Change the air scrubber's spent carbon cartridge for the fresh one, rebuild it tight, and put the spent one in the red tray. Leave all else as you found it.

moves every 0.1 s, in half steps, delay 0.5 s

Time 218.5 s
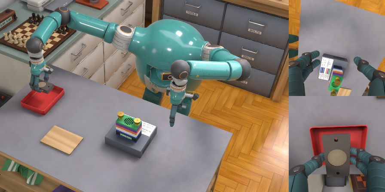C542 R386813609500600500459500409048t500468645i512533646m488533646e405760681 L539778529500600500474500403079t500549646i512452647m488452647e604742559

R501554491
R499570492
R500568494
R501554497
R500534500
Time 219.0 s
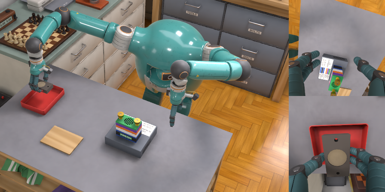C542 R385814609500600500459500409048t500468645i512533646m488533646e405760681 L539778529500600500474500403079t500549646i512452647m488452647e604742559

R498520501
R500508500
hold
hold
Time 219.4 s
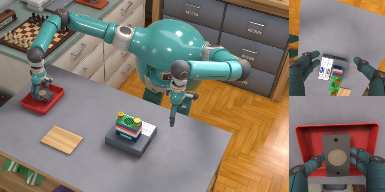C542 R385829607500600500459500409048t500468645i512533646m488533646e405761679 L539778529500600500474500403079t500549646i512452647m488452647e604742559

L500500500
R500502500t500517496i500486498m500487498
Rt500506499i500495500m500495500
Rt500499500i500501500m500501500
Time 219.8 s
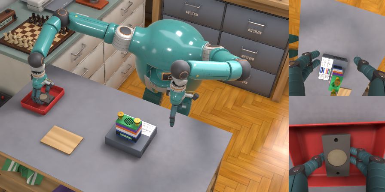C542 R385832607500600500459500409048t500468645i512533646m488533646e404761678 L539778529500600500474500403079t500549646i512452647m488452647e604742559

Rt500498500i500502500m500502500
Rt500497500i500503500m500503500
Rt500497500i500504500m500504500
Rt500494500i500506500m500506500
Rt500496500i500507500m500507500
Ri500506500m500506500
Ri500505500m500505500
Ri500504501m500504501
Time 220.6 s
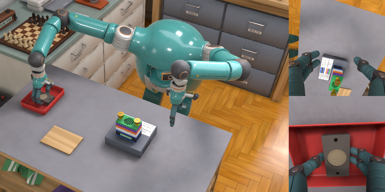C542 R386832607500600500459500409054t500464645i512535646m488535646e404761679 L539778529500600500474500403079t500549646i512452647m488452647e604742559

hold
R500500500i500502501m500502501
R500488500i500501500m500501500
R500472500i500499500m500499500
